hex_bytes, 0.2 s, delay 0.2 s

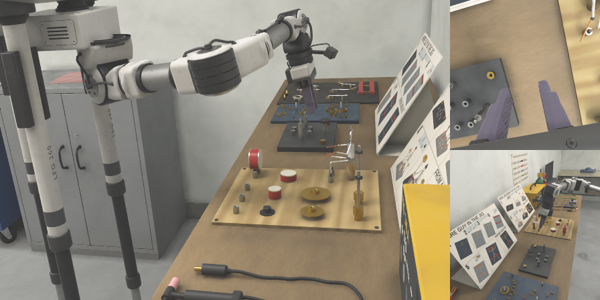R 203 380 1324, 21 98 -4, -27 1 -96, 34. Base. Camera 521, -3 34 94, 100 8 0

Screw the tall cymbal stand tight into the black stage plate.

903A107D57F6799830B18800800800
